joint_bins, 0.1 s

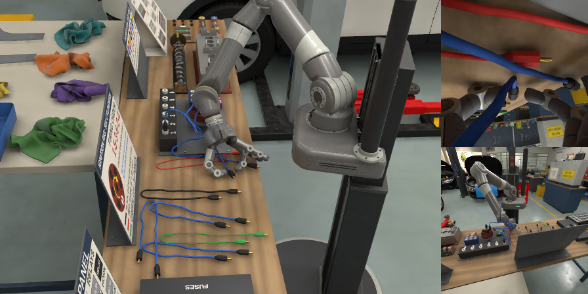R joints 49 54 47 125 -28 54 143, 359 87 6, -43 49 -76, -84 -53 13, 28, tips 0 -27 157, 30 125 157, 0 25 160, -30 125 157. Torso joints 812. Base. Camera 198 1501 1171, 11 -79 -60, -99 -17 3

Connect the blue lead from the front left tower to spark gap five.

128 128 128 128 128 128 128 32 128 128 128 128 128 128 128 128 128 128 128 128 128 128 128 128
